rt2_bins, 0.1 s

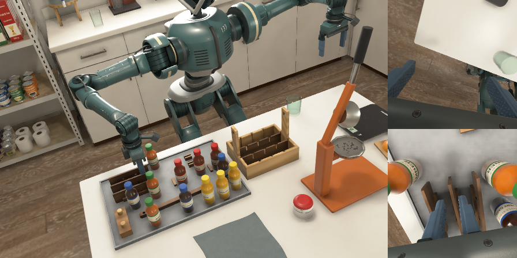R 304 -478 836, 0 -1 -100, 99 -16 0, 21. L 345 443 999, 0 0 -100, 0 -100 0, 110. Base. Camera 1293 -668 1720, -73 32 -61, 50 85 -15

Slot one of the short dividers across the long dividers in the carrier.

0 128 128 122 128 128 128 207 128 128 128 128 128 128 0 128 128 128
